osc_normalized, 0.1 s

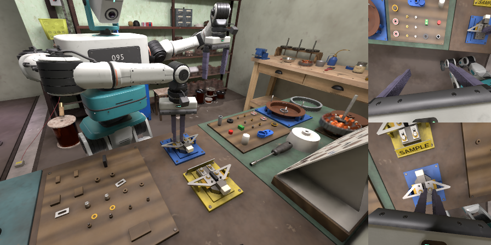R 422 74 42, 0 0 -100, -59 -81 -1, 16. L 315 401 219, 0 0 -100, 0 -100 0, 128. Base. Camera 832 -282 444, -62 59 -52, 68 74 2

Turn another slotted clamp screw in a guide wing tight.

[-0.003, -0.008, -0.001, -0.004, 0.004, 0.305, 0.75, 0.000, 0.000, 0.000, 0.000, 0.000, 0.000, -1.00, 0.000, 0.000, 0.000]
